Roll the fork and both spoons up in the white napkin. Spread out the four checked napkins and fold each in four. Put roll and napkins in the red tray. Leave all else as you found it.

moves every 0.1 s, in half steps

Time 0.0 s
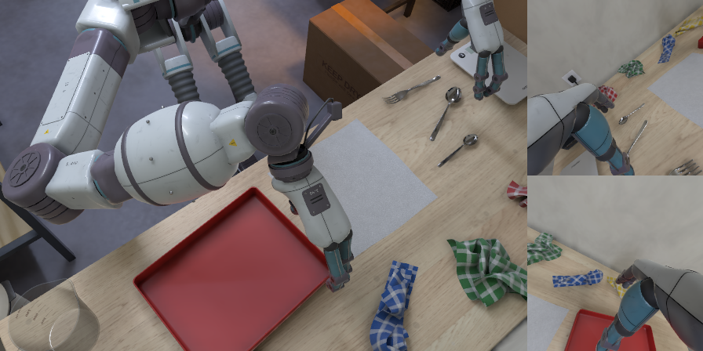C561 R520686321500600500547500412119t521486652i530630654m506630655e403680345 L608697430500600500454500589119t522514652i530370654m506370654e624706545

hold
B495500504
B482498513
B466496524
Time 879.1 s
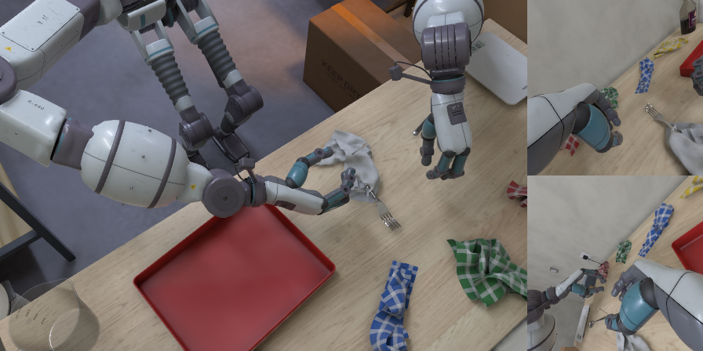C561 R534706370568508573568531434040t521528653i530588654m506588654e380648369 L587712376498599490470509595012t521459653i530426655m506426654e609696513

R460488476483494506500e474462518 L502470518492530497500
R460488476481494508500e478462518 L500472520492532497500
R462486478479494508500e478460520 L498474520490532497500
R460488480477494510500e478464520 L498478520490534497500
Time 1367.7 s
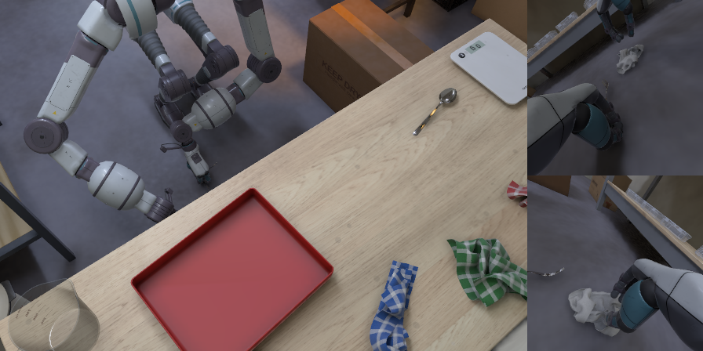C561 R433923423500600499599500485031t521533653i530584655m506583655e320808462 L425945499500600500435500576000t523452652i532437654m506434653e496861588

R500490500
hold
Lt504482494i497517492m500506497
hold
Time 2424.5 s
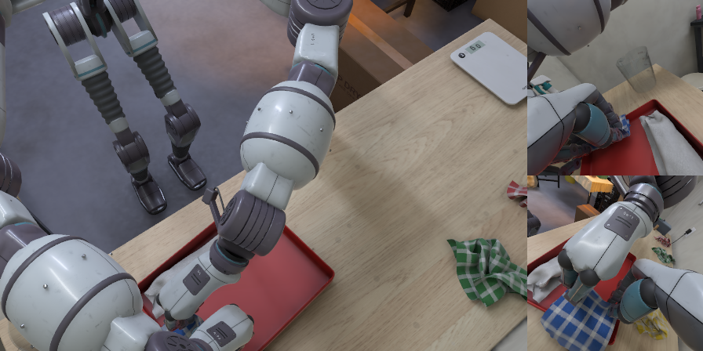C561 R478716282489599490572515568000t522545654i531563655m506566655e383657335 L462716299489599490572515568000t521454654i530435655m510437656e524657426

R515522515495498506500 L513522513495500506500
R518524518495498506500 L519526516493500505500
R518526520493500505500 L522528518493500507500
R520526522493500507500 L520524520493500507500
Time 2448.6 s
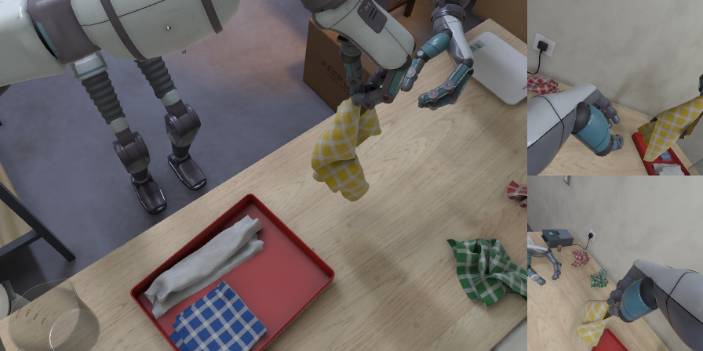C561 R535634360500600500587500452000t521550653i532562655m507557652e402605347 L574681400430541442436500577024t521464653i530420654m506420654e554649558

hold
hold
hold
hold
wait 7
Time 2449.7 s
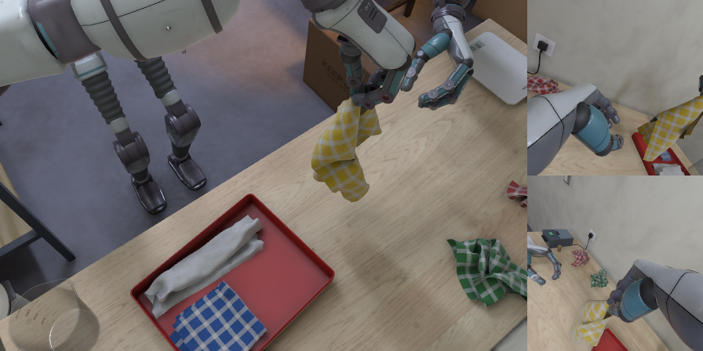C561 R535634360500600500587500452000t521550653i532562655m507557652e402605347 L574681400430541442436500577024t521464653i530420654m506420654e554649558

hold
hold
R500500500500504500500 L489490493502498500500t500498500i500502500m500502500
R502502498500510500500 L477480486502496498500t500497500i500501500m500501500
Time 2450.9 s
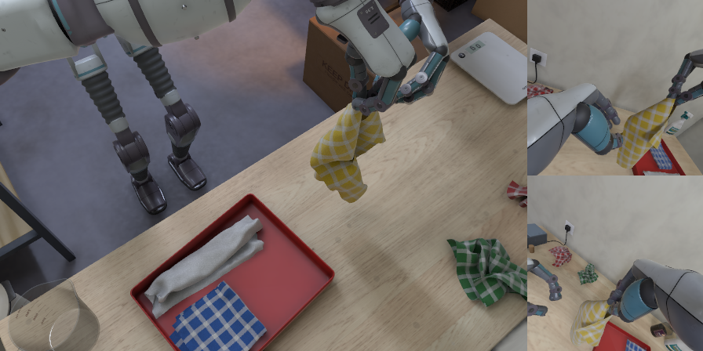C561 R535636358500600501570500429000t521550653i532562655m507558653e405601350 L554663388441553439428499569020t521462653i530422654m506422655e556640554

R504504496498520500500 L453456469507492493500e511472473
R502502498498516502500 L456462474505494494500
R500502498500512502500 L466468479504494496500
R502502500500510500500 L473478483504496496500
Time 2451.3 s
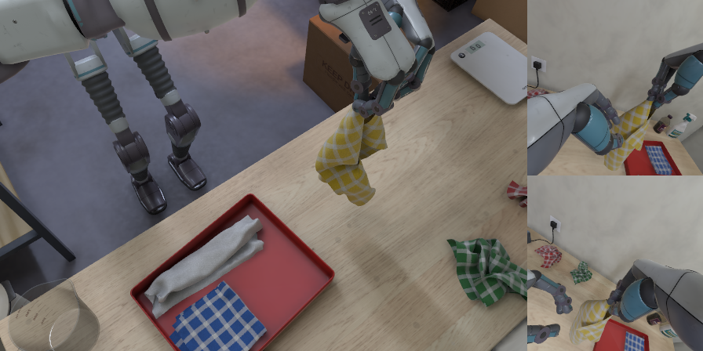C561 R536636358500600500561500421000t521550653i532562655m507558653e408600352 L545655382447558438424500565020t521462653i530422654m506422655e557636548

R502502500 L487488491
R500500500498502500500
hold
hold
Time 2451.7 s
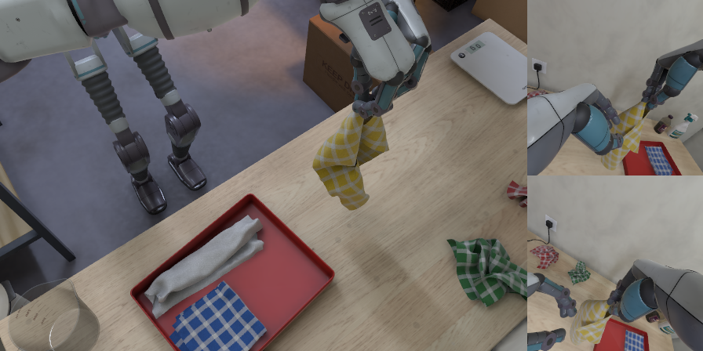C561 R536637358500600500559500419000t521550653i532562655m507558653e409600353 L543654381448559438423500564020t521462653i530422654m506422655e558635547

hold
hold
hold
hold
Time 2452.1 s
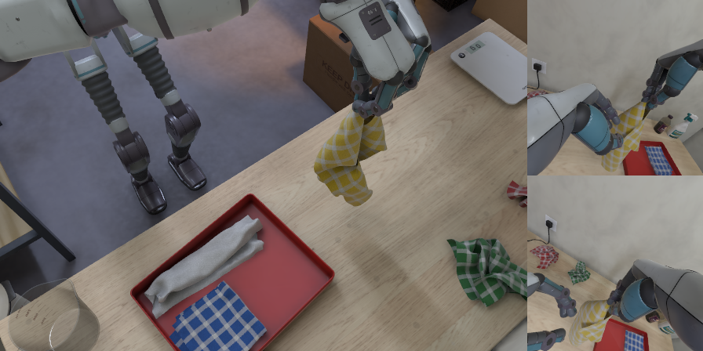C561 R536637357500600500559500419000t521550653i532562655m507558653e409599353 L543654381448559438424500564020t521462653i530422654m506422655e558635547

hold
hold
hold
hold
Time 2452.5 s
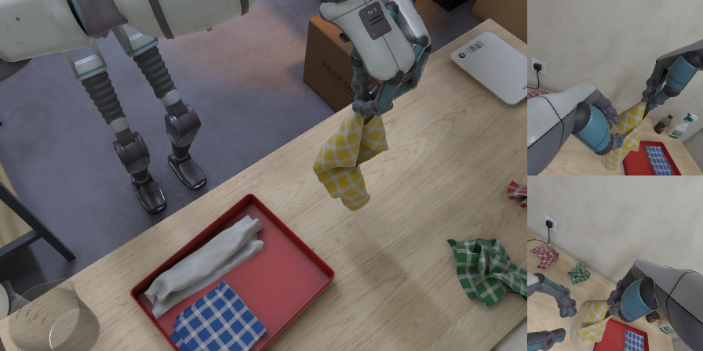C561 R536637358500600500559500419000t521550653i532562655m507558653e409599353 L543654381448559438424500564020t521462653i530422654m506422655e558635547

hold
hold
hold
hold
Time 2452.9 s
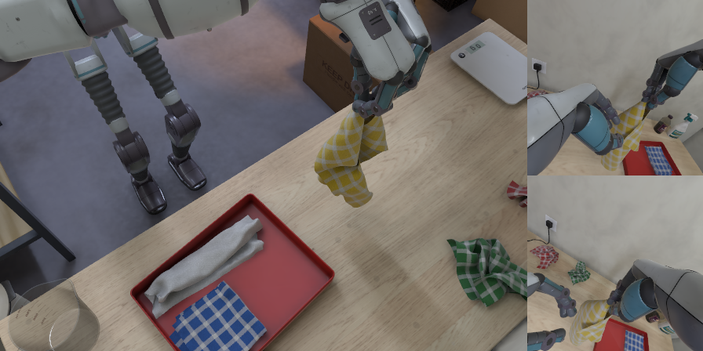C561 R536637358500600500559500419000t521550653i532562655m507558653e409599353 L543654381448559438424500564020t521462653i530422654m506422655e558635547

hold
hold
hold
hold
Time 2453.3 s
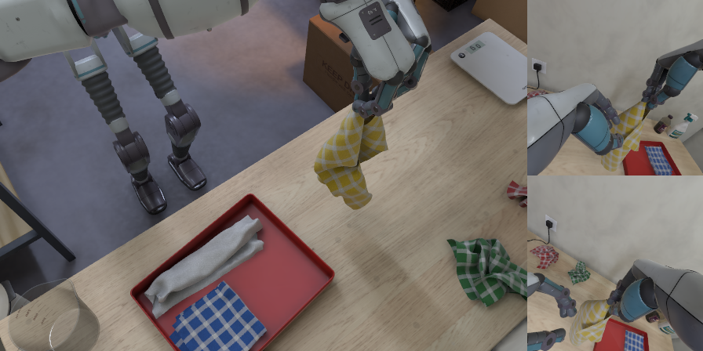C561 R536637358500600500559500419000t521550653i532562655m507558653e409599353 L543654381448559438424500564020t521462653i530422654m506422655e558635547

hold
hold
hold
hold
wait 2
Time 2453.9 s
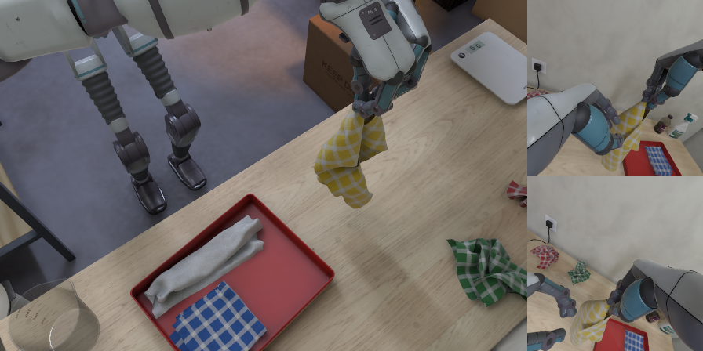C561 R536637358500600500559500419000t521550653i532562655m507558653e409599353 L543654381448559438424500564020t521462653i530422654m506422655e558635547

hold
hold
hold
hold
hold
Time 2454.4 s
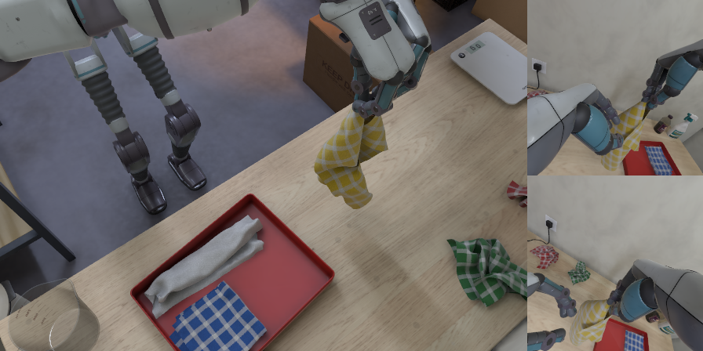C561 R536637358500600500559500419000t521550653i532562655m507558653e409599353 L543654381448559438424500564020t521462653i530422654m506422655e558635547

L496504498500496500500
L490508497500494500500
L486512495500492500500
L485514493500490500500
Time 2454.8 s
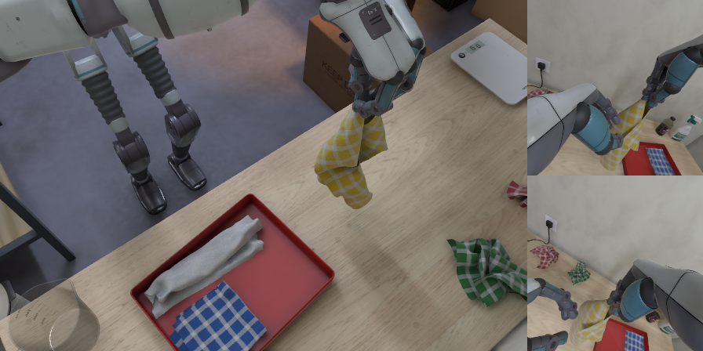C561 R536637358500600500559500419000t521550653i532562655m507558653e409599353 L541655380451559436421500561020t521462653i530422654m506422655e558635546

L483518490500488500500
L483518490500488500500
L483516488500490500500
L481516488500494500500
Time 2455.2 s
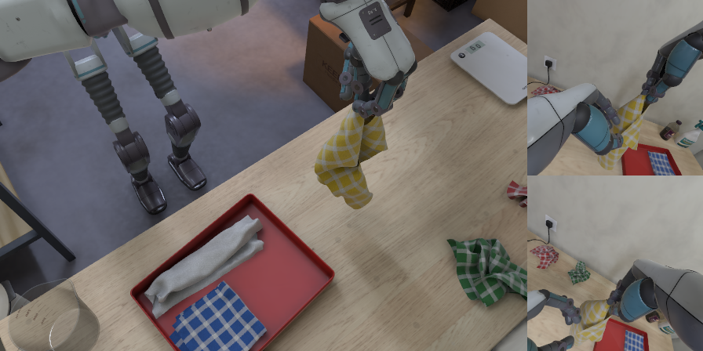C561 R536637358500600500559500419000t521550653i532562655m507558653e409599353 L538659378456559432416500554020t521462653i530422654m506422655e559636543

L483516488500496500500
L483514488
L485514487
L488514483
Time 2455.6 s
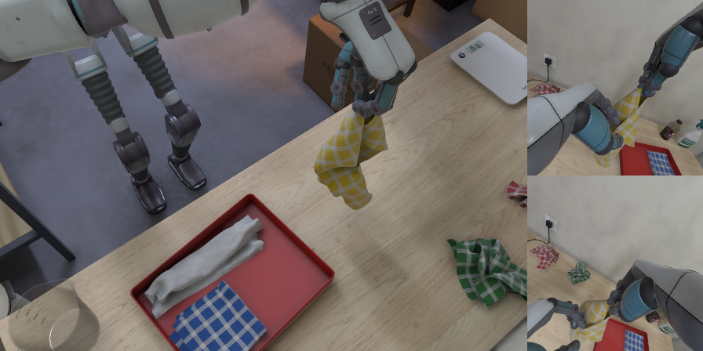C561 R536637358500600500559500419000t521550653i532562655m507558653e409599353 L535662376457559432415500553020t521462653i530422654m506422655e560637540

L490514479e504494474
L490512479
L492510483
R500502500 L493510489
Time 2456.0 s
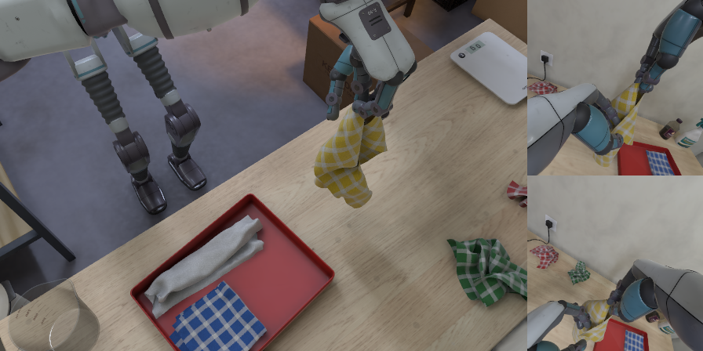C561 R536637357500600500559500419000t521550653i532562655m507558653e409599353 L533665371457559432415500553020t521462653i530422654m506422655e561637535

L497504494
hold
hold
hold
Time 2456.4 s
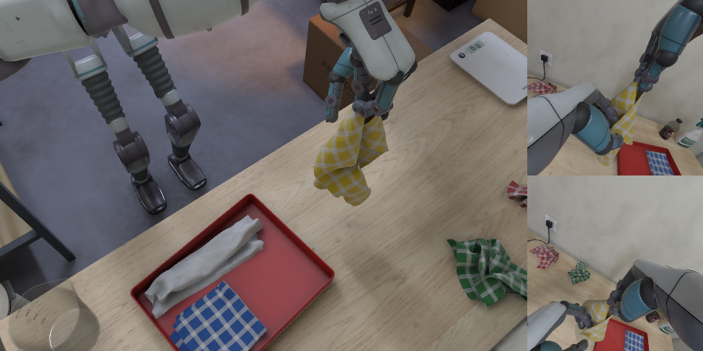C561 R536637358500600500559500419000t521550653i532562655m507558653e409599353 L532665371457559432415500553020t521462653i530422654m506422655e561637534

hold
hold
hold
hold
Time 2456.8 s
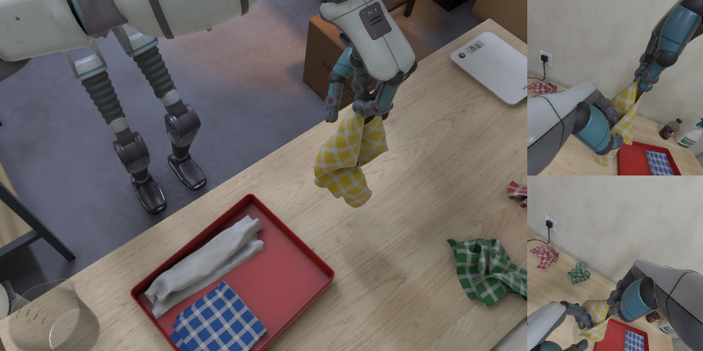C561 R536637358500600500559500419000t521550653i532562655m507558653e409599353 L532665371457559432415500553020t521462653i530422654m506422655e561637534

hold
hold
hold
hold
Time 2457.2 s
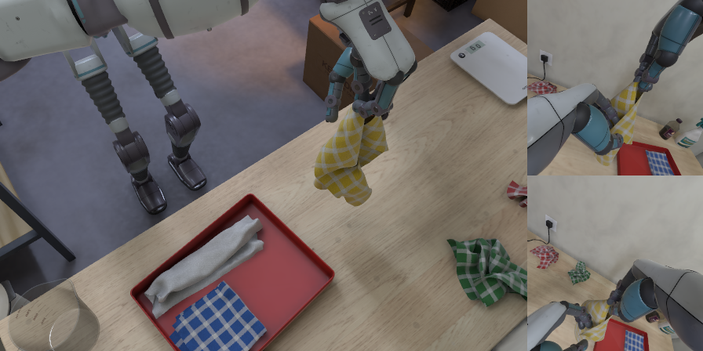C561 R536637358500600500559500419000t521550653i532562655m507558653e409599353 L532665371457559432415500553020t521462653i530422654m506422655e561637534

hold
hold
hold
hold
hold
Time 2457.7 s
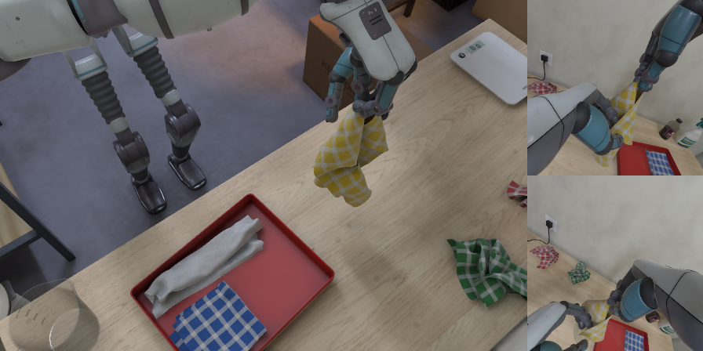C561 R536637358500600500559500419000t521550653i532562655m507558653e409599353 L532665371457559432415500553020t521462653i530422654m506422655e561637534

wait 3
Lt500498500i500502500m500503499
Lt500496500i500504500m500506499
L500500498t500496500i500505500m500505500
Lt500496500i500505500m500504500
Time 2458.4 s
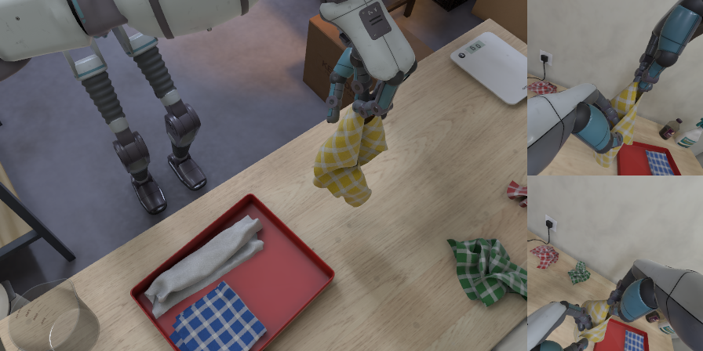C561 R536637358500600500559500419000t521550653i532562655m507558653e409599353 L532665371457559432415500553012t521459653i530426655m506426654e561637534

Lt500496500i500505500m500504500
Lt500496500i500505500m500505500
Lt500496500i500505500m500505500
Lt500496500i500505500m500505500
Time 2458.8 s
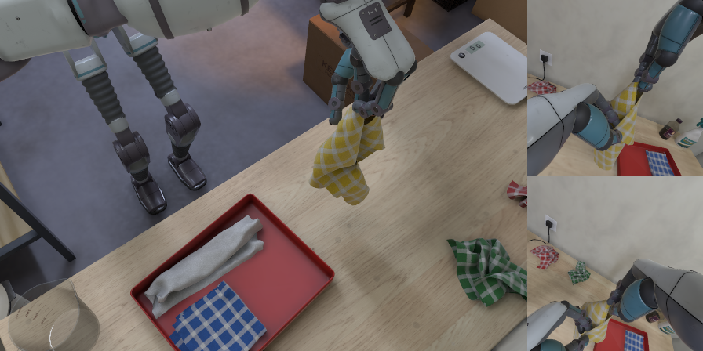C561 R536637358500600500559500419000t521550653i532562655m507558653e409599353 L532665370457559432415500553002t522454653i530432655m506432654e561637534

Lt500496500i500505500m500505500
Lt500496500i500506500m500505500
Lt500495500i500506499m500505500
Lt500494500
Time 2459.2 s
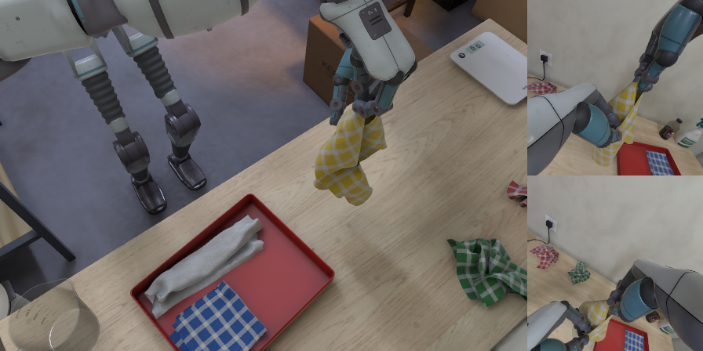C561 R536637358500600500559500419000t521550653i532562655m507558653e409599353 L532665370457559432415500553000t521453654i530435656m506437655e561637534

Lt500494498i500506498
Lt502480493i499515494m501506497
Lt504468487i498523490m501510495
Lt505462483i497527488m501511494
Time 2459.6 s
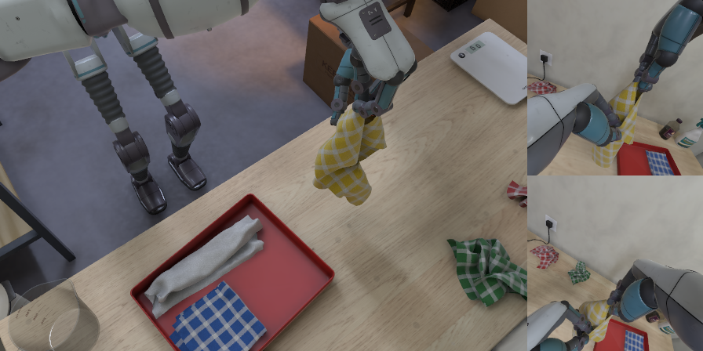C561 R536637358500600500559500419000t521550653i532562655m507558653e409599353 L532665370457559432415500553000t521451654i531435656m506441654e561637534

hold
hold
hold
L498500498
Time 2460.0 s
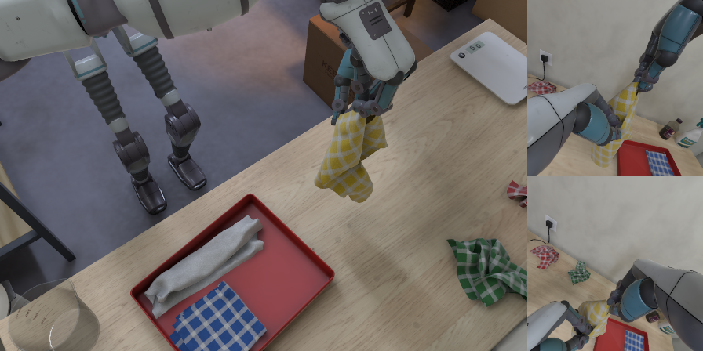C561 R536637358500600500559500419000t520551653i532562655m507556652e409599353 L532665370457559432415500553000t521450654i532436655m506442653e561637534

hold
L500500498
L500502498
L500502498
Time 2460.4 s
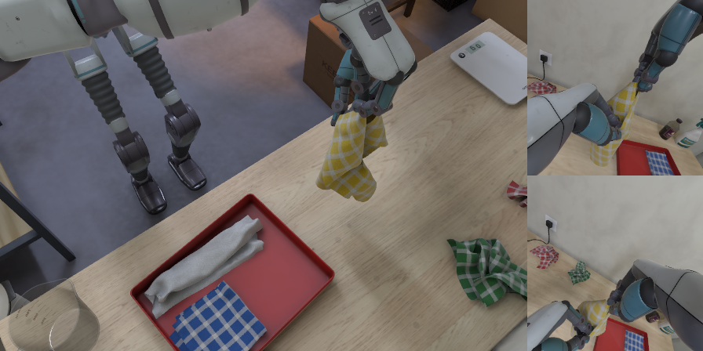C561 R536637358500600500559500419000t520551653i532562655m507556652e409599353 L532665370457559432415500553000t521450654i532436655m506442653e561637534

L500500498
hold
L500500498
hold
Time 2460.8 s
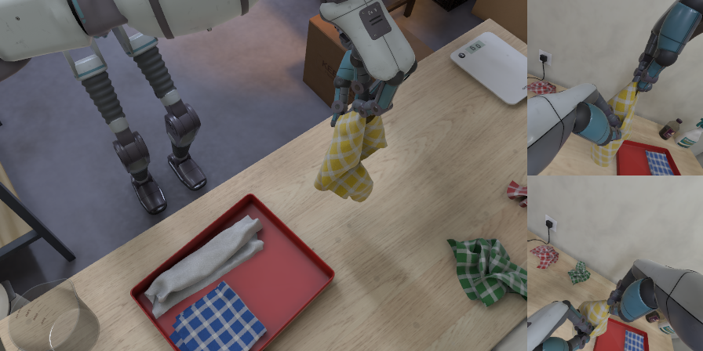C561 R536637358500600500559500419000t520551653i532562655m507556652e409599353 L532665370457559432415500553000t521450654i532436655m506442653e561637533

hold
hold
hold
R498502498502500498500t504527487i497480491m500496497
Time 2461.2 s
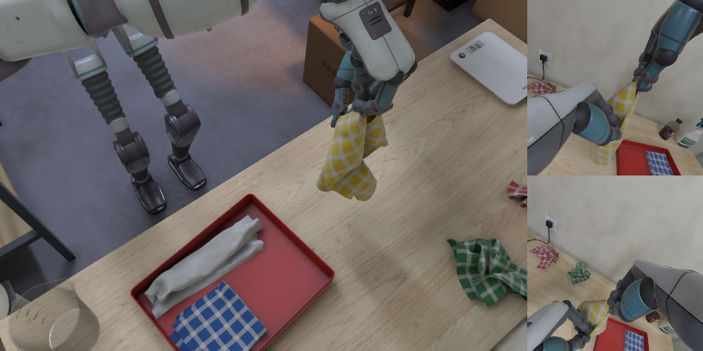C561 R536637358500600500559500419000t520551653i532562655m507556652e409599353 L532665369457559432415500553000t521450654i532436655m506442653e561637533

R494504495t502510495i498496497m499509501
R493506493504500496500t501490500i499507498m499517503
R491508493505500494500t501485501i500517501m500523504
R489510491505500494500t503482502i499519500m500515501
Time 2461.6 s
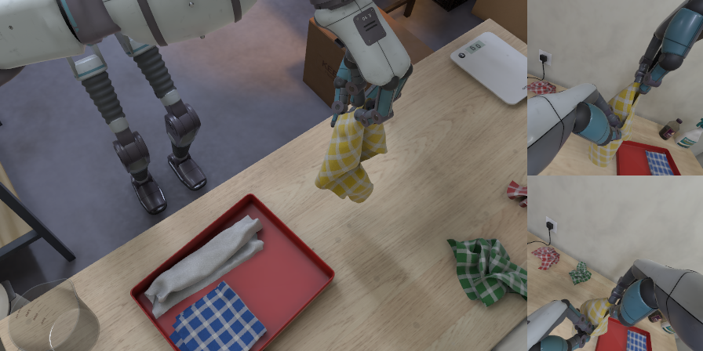C561 R535638357502600502559500419000t520547652i530567654m506569654e406601351 L532665370457559432415500553000t521450654i532436655m506442653e561637533

R487510491505500494500t501490501i500512501m500507500
R489508493505500494500t500498500i500503500m500502499
R491508493505500494500
R493506493e483502492
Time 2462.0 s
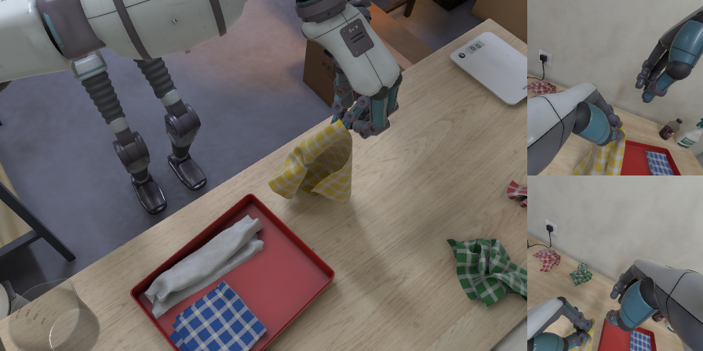C561 R533639355506600505559500419026t521535653i530581655m506580655e402604347 L532665369457559432415500553000t521450654i532436655m506442653e561637533

R494506495502500496500i500499500
hold
hold
hold
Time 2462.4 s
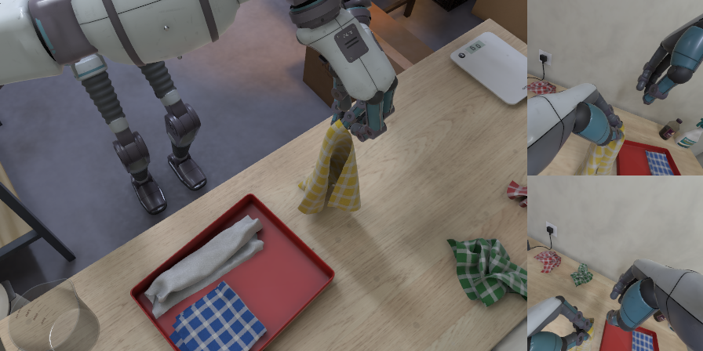C561 R532640355509599506559500419024t521535653i530580655m506580654e400604347 L532665370457559432415500553000t521450654i532436655m506442653e561637533

hold
hold
hold
hold
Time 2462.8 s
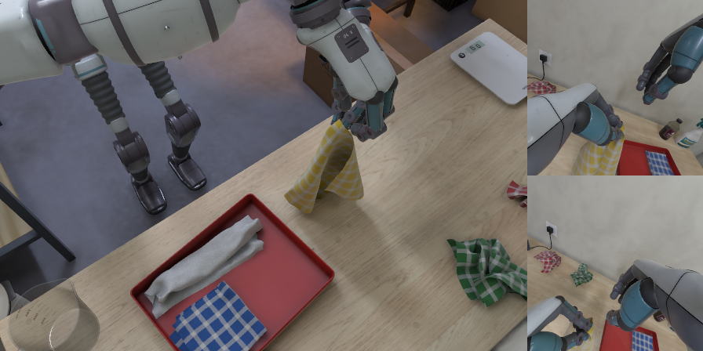C561 R532640355509599506559500419024t521535653i530580655m506580654e400604347 L532665370457559432415500553000t521450654i532436655m506442653e561637533

hold
hold
hold
hold
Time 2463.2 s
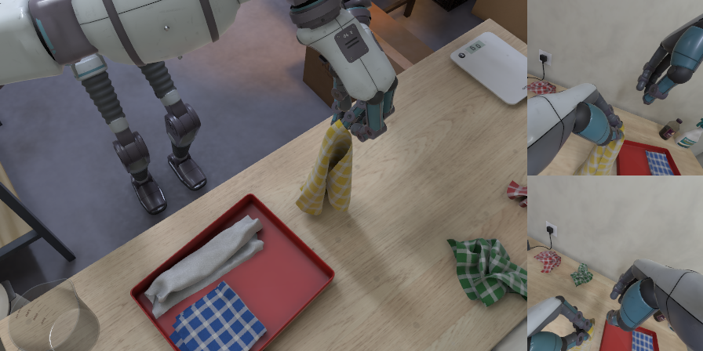C561 R532640355508599506559500419024t521535653i530580655m506580654e400604347 L532665370457559432415500553000t521450654i532436655m506442653e561637533

R481508488505500494500 L504492502504502496500
R460518474511500487500 L510484503509506495500
R441528460516500479500 L512476501513508493500
R432532455519500474500e392558454 L514472501515510489500
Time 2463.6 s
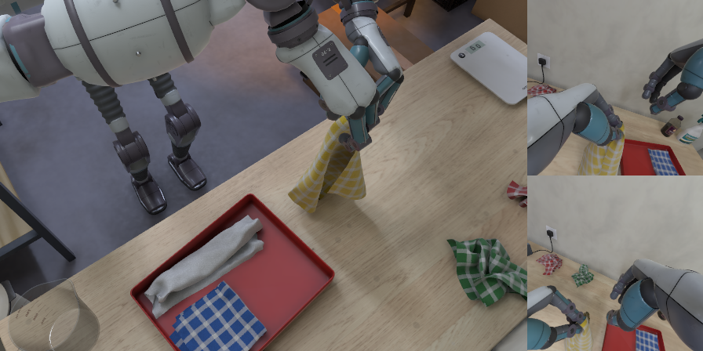C561 R526644351517598512559500419024t521535653i530580655m506580654e389611341 L534663370456564436417499556000t521450654i532436655m506442653e561635533

R428540455521500472500e380568457 L516466503517512488500e497464488
R432542459523500470500e379576462 L520464504519512486500
R441542464525500470500 L518458504520514484500
R452548471525500472500 L518464504522512484500
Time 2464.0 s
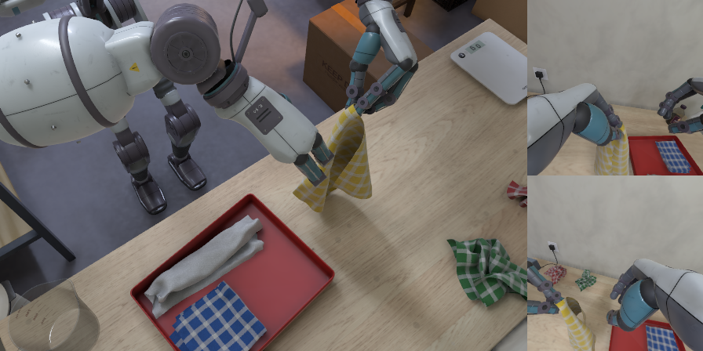C561 R514651343534591524559499419024t521535653i530580655m506580654e364626333 L537657371458574447422500562000t521450654i532436655m506442653e561628530

R469546483523500472500 L516460502520512484500
R482546496521500474500 L514462501520512482500
R491548505521500474500 L512458501522510478500e495454463
R497550510521500474500 L512454499522510476500e494450459
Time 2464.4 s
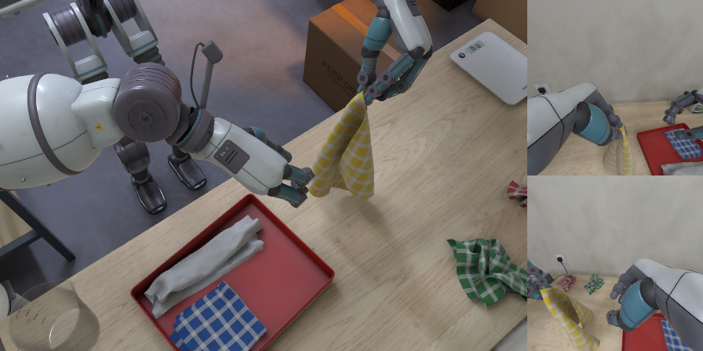C561 R509660341551578537559500419024t521535653i530580655m506580654e351641332 L541649373464585462428500569000t521450654i532436655m506442653e560620524

R499554510521500472500 L510450497525512474500e492448457
R499556510521500472500 L508454497525512472500
R501554512519500474500 L506450497525512472500
R503552514518500476500e477564510 L508454497525512472500
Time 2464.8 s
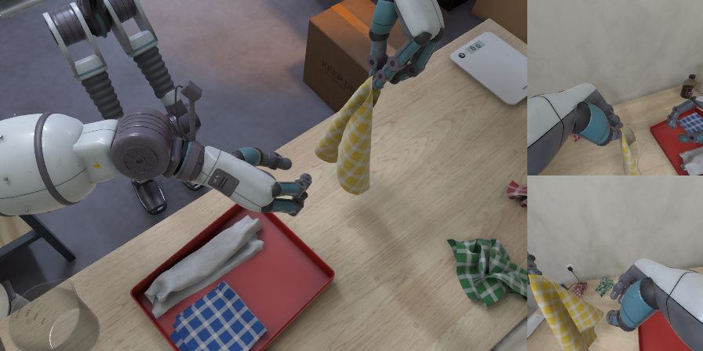C561 R509670344564561547559500419024t521536653i530580655m506580654e344655333 L543640373479596480434501575000t521450654i532436655m506442653e558610515

R502546516516500477500e481560510 L508456499523510474500
R504542516516500479500e487560511 L504462498520508478500t505465484
R505536513511500485500 L502472498516508481500
R505526509509500489500 L502476498511506485500
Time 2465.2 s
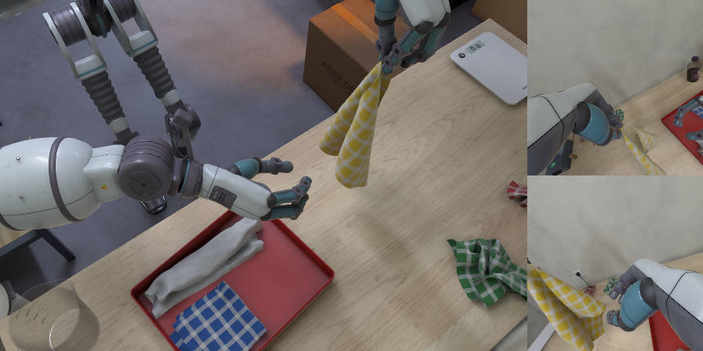C561 R510680348572544553559500419024t521535653i530580655m506580654e341667335 L545631373496600497440500580000t521449653i532436655m506442653e555602508

R504514504 L502486500507502493500
hold
hold
hold
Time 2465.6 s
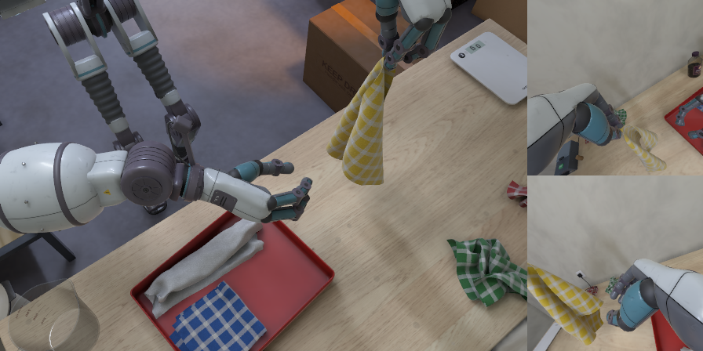C561 R511681348574541554559500419024t521536653i530580655m506580654e341670336 L546629374500600500441500581000t520449653i532436655m506442653e555600506

hold
hold
hold
R500500502500500498500
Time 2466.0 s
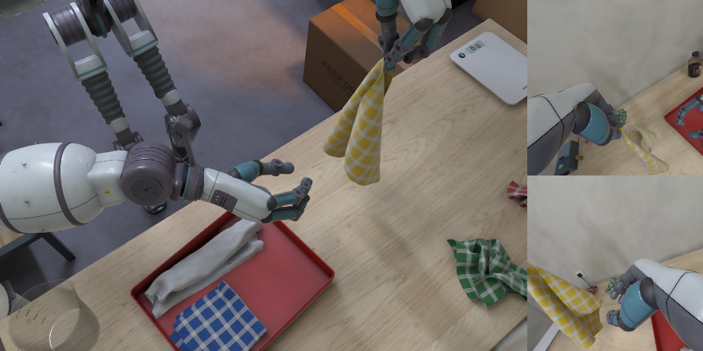C561 R511681348574541554559500419024t521536653i530580655m506580654e341670336 L546629373499600500441500581000t520449653i532436655m506442653e555600506

hold
R500500500
hold
hold
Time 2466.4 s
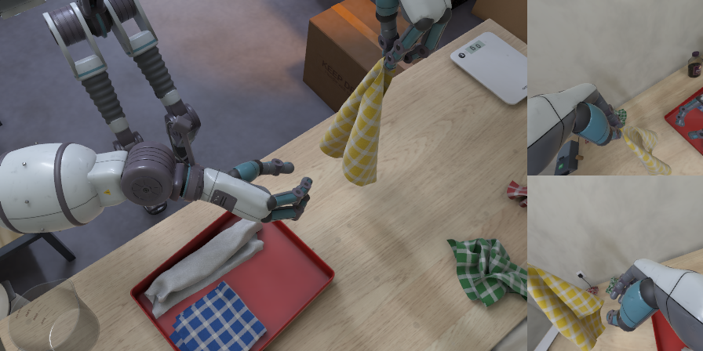C561 R511681348574540554559500419024t521536653i530580655m506580654e341670336 L546629374499600500441500581000t520449653i532436655m506442653e555600506

hold
hold
hold
hold
